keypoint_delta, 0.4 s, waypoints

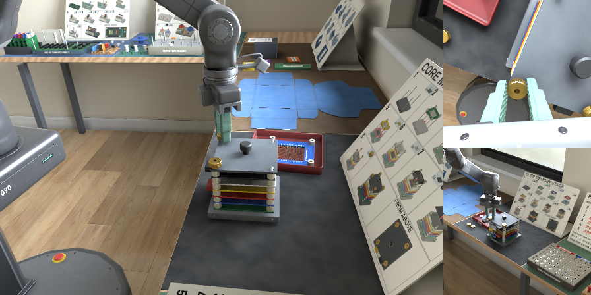R -11 363 683, 0 100 0, 32 0 -95, 23. Base. Camera 1241, -2 50 86, 100 4 0

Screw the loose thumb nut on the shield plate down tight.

R500499500496501512503501488 B499500500
